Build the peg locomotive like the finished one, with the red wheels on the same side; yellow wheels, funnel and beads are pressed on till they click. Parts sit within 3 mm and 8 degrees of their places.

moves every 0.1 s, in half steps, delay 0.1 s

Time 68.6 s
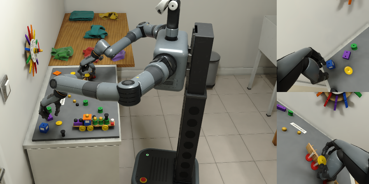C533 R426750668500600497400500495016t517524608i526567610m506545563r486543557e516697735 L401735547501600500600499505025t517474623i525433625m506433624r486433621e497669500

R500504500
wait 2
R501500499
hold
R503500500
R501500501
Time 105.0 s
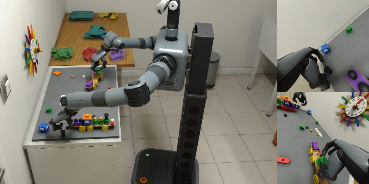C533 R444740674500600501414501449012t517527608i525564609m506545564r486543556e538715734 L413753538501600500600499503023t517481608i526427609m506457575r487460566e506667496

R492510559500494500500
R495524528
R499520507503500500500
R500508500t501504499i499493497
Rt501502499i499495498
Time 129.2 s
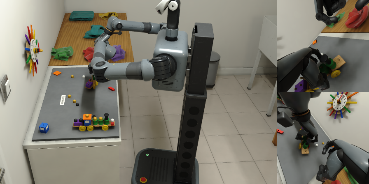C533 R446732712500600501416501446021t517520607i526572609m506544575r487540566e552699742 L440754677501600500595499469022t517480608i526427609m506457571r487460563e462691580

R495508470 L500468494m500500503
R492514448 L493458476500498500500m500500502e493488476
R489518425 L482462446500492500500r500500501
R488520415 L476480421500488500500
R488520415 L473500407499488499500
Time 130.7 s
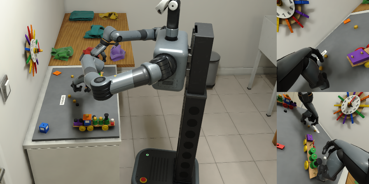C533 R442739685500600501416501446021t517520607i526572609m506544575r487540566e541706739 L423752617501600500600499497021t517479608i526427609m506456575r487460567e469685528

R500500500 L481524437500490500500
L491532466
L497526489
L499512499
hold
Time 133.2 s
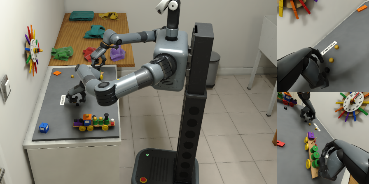C533 R442744685500600501416501446008t517528608i525561610m506544568r487540560e542708739 L420759605501600500600499503017t518477607i526430609m506456575r487460567e472686523

L500524500
Rm500500497 L500528500i500505500
Rr500501499 L501522499i500505500
L501514499i500505500
Rm500501499r500502499 Lt500499500i500505500
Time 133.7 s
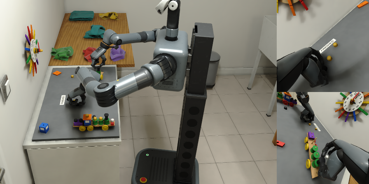C533 R442744685500600501416501446008t517528608i525561610m506544565r487542557e542708739 L420764605502600500600498503008t518472607i525437609m506456575r487460567e472689525

Lt500497500i500505500
Lt500496500i500502500
L500500500t500499499i500501499m500500499
Lt501497498i500503497m500500497r500500498
L501488504500502500500t501496498i500505497r500500497
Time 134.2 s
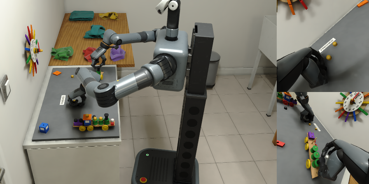C533 R442744685500600501416501446009t517528608i525561610m506545564r486543556e542708739 L420764605501600500600499503005t517470607i525441608m506456574r487460566e472689525

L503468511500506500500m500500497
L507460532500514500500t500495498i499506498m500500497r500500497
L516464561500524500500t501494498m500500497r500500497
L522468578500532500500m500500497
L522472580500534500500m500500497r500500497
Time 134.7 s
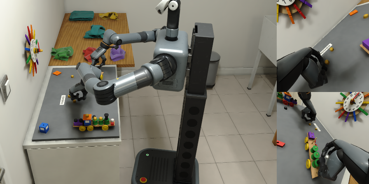C533 R442744685500600501416501446009t517528608i525561610m506545564r486543556e542708739 L422756614501600499599499490005t517470607i525442609m506456570r487460562e469686529

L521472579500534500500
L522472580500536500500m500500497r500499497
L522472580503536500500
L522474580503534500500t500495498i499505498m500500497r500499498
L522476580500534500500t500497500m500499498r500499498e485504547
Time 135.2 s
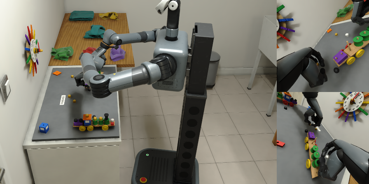C533 R442744685500600501416501446008t517528608i525561610m506545564r486543556e542708739 L428748639501600500589499455000t518464605i524448606m506456565r487459558e463685540

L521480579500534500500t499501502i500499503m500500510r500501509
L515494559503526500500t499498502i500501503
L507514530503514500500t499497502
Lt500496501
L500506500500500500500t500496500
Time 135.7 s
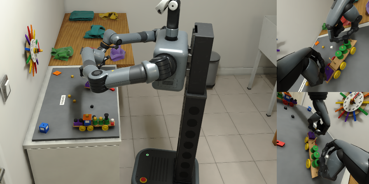C533 R442744685500600501416501446008t517528608i525561610m506545564r486543556e542708739 L432747652501600500579499438000t517462608i524449609m506456575r487460566e461687548

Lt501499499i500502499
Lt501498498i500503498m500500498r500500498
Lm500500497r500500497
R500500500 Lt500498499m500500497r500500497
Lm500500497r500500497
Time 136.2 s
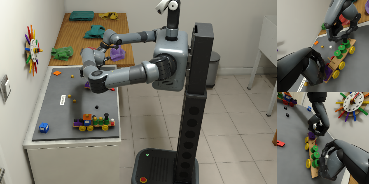C533 R442744685500600501416501446008t517528608i525561610m506545564r486543556e542708739 L432748652501600500579499439000t517461607i524450609m506456573r487460564e461687549

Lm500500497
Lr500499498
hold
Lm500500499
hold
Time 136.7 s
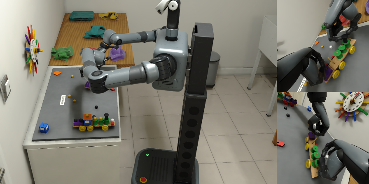C533 R442744685500600501416501446008t517528608i525561610m506545564r486543556e542708739 L432748652501600500579499439000t517461607i524450608m506456569r487459561e461687548

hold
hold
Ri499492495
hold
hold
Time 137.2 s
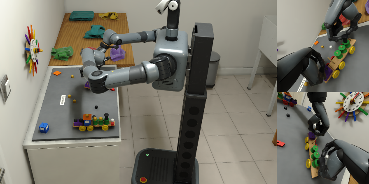C533 R442744685500600501416501446008t517528608i525561609m506545564r486543556e542708739 L432748652501600500579499439000t517461607i524450608m506456569r487459561e461687548

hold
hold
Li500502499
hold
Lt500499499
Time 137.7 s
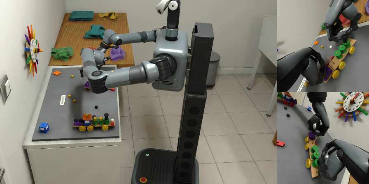C533 R442744685500600501416501446008t517528608i525561609m506545564r486543556e542708739 L432748652501600500579499439000t517461607i524450609m506456569r487459561e461687548

Lt500502500i500498500m500500501r500501501
Lt500508500i501490500m500500504r500501503
L500500500499500501500t500511502i501486501m500500506r500501505
Lt500509501
hold
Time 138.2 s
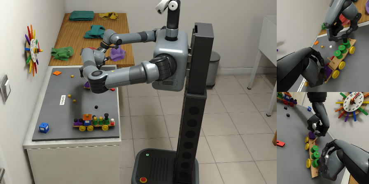C533 R442744685500600501416501446008t517528608i525561609m506545564r486543556e542708739 L431748652500600499579499439007t517470608i525437609m506456574r487460566e461686549

L501500499i500498500
L505494486500492500500
L508488472499482501500
L514494457497474503500
L516506449496468501500
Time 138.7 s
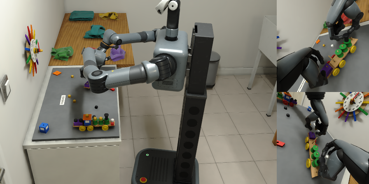C533 R442744685500600501416501446008t517528608i525561609m506545564r486543556e542708739 L433746648500600499584500446010t517472608i526435609m506456575r487460566e462685545

L518512445496466501500
L518512445494466503500
L518512445494466503500
L518512445494466503500
L519512443490468504500
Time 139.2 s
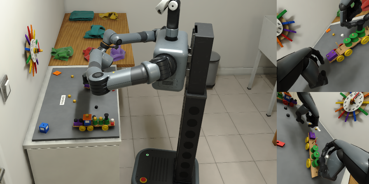C533 R442744685500600501416501446008t517528608i525561609m506545564r486543556e542708739 L438749631498600494598500478010t517472608i526435609m506456575r487460566e464684540

L520514439486470506500
L520514439479474507500
L520514439473478507500
L520514442470484507500
L519514446469488509500e490480524
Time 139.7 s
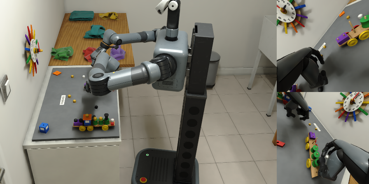C533 R442744685500600501416501446008t517528608i525561609m506545564r486543556e542708739 L444753615495597477600505500010t517472608i526435609m506456575r487460566e464684539

L519514449466490509500e485464538
L518514453466492506500e485460547
L515512459470494505500e488466541
L511508466476496505500e491474535
L505504480e495482523
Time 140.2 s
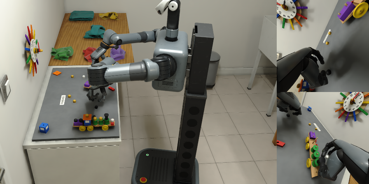C533 R442744685500600501416501446008t517528608i525561609m506545564r486543556e542708739 L448756601492586450599512505010t517472608i526435609m506456575r487460566e460675549

L501502496496498501500e496498510
L500500500
hold
hold
Lt500504500i500496500
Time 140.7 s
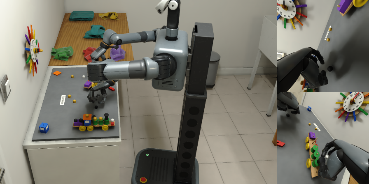C533 R442744685500600501416501446008t517528608i525561609m506545564r486543556e542707739 L449756599492584447599514506010t517472608i526435609m506456575r487460566e460674550

Lt500506500i500495499
hold
Li500498500
hold
hold
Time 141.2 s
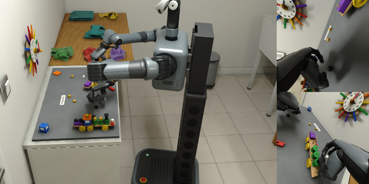C533 R442744685500600501416501446008t517528608i525561609m506545564r486543556e542707739 L449756599492584447599514506018t517478608i526430609m506456575r487460566e460674550

hold
hold
hold
hold
hold
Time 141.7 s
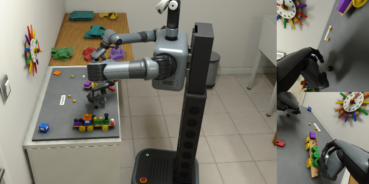C533 R442744685500600501416501446008t517528608i525561609m506545564r486543556e542707739 L449756599492584447599514506018t517478608i526430609m506456575r487460566e460674550

L500514500501500499500e497496509
L500526500503502497500e497490517
L501528501e497494517
L501522501e497500517
L500516500e499494513
